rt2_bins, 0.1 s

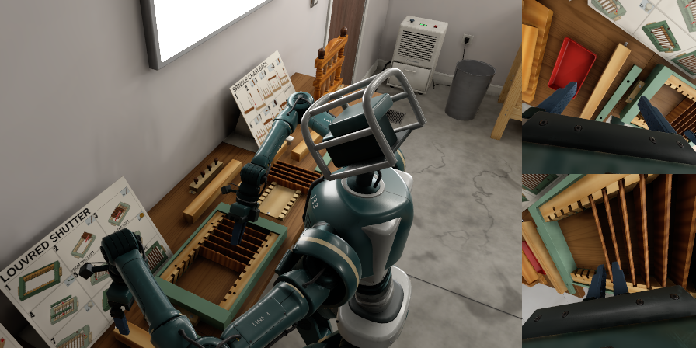R 357 38 80, 1 49 -87, 0 -87 -49, 13. L 410 414 185, 1 0 -100, 26 -97 0, 110. Base. Camera -104 829 1075, 34 -70 -63, -89 -46 3

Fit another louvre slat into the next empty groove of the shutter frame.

0 127 109 128 122 128 128 225 128 128 128 128 128 128 0 128 128 128
